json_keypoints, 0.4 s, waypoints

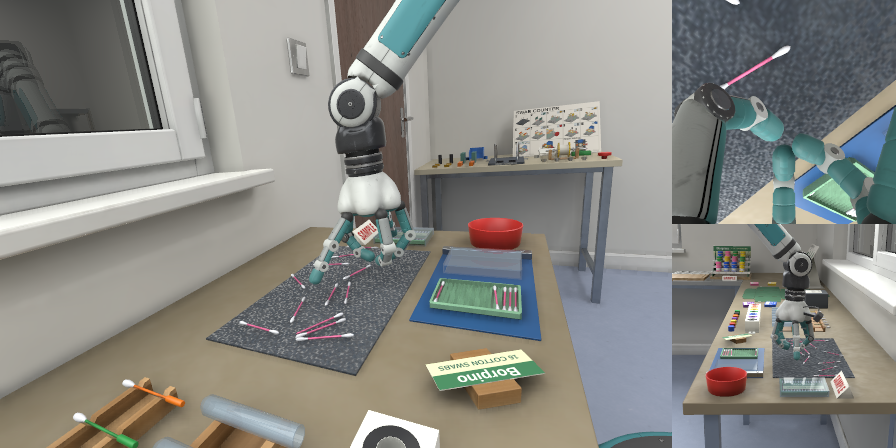R 568 197 32, -5 -2 -100, -99 9 5, 13, tips 0 -15 132, 112 -37 129, 9 11 133, -9 12 133, -112 -36 129. Base. Camera 300 669 246, 57 -78 -25, -82 -57 -11
{"arm": {"points": [574.9, 200.2, 151.8, 584.8, 195.9, 31.1, 551.8, 198.8, 32.8], "thumb": [0.0, -14.8, 132.4], "index": [112.4, -36.5, 129.2], "middle": [8.8, 11.4, 132.9], "ring": [-8.6, 11.8, 133.0], "little": [-112.4, -36.4, 129.3]}, "base": [0.0, 0.0, 0.000]}

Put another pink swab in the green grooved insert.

{"arm": {"points": [614.0, 188.8, 130.5, 630.9, 185.5, 10.6, 598.5, 191.9, 10.4], "thumb": [0.0, -14.1, 132.6], "index": [112.0, -36.5, 129.7], "middle": [8.3, 11.0, 132.4], "ring": [-8.6, 11.9, 133.0], "little": [-112.4, -36.3, 129.3]}, "base": [-0.1, 0.0, 0.000]}
